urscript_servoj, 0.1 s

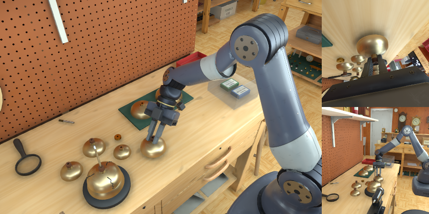R joints -4 41 86 42 69 -125, 487 169 59, -18 62 -77, -96 -28 -1, 17. Torso joints 411. Base. Camera 29 487 715, 58 -46 -67, -63 -77 -2
servoj([-0.0665, 0.7199, 1.5067, 0.7400, 1.2002, -2.1750])
rq_move(216)
set_torso([0.411])
set_base([0.000, 0.000, 0.0000])

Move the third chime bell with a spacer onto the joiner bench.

servoj([-0.0673, 0.7426, 1.5136, 0.7472, 1.1759, -2.1951])
rq_move(255)
